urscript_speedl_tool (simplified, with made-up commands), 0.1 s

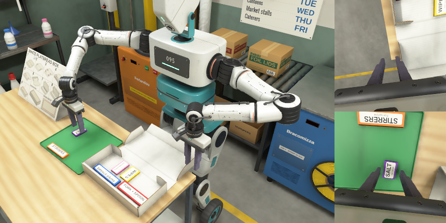R -468 926 1130, 0 100 1, -72 -1 69, 63. L 88 862 809, 0 100 0, -72 0 69, 35. Base. Camera 1784, -1 59 80, 100 2 0

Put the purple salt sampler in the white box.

right: speedl(in_tool([-0.005, 0.002, 0.060, 0.02, 0.03, 0.02]), a=5)
right: rq_move(185)
left: speedl(in_tool([0.000, 0.000, 0.000, 0.00, 0.00, 0.00]), a=5)
left: rq_move(185)
set_base([0.000, 0.000, 0.00])
